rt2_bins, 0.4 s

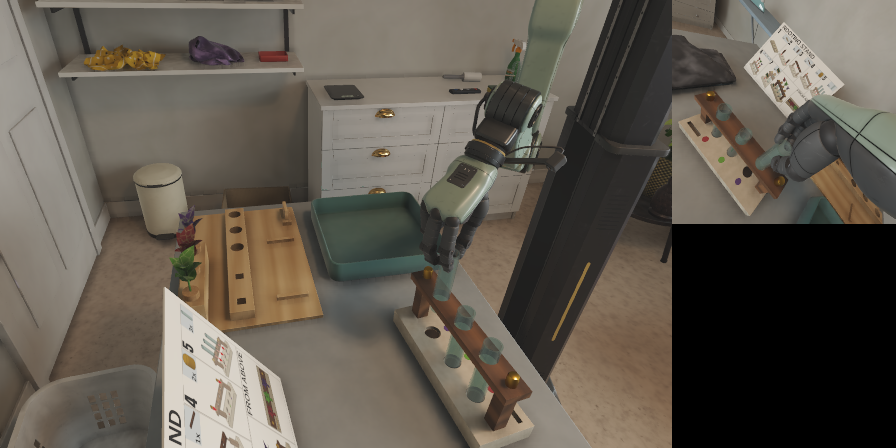R 289 388 226, -2 2 -100, 73 68 0, 20, tips 20 34 148, 31 74 150, 7 73 149, -13 52 68. Base. Camera 459 975 671, 4 -83 -56, -100 -7 3

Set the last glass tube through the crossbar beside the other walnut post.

0 128 128 85 128 128 128 243 128 128 128 128 128 128 128 128 128 128 128 128 128 128 128
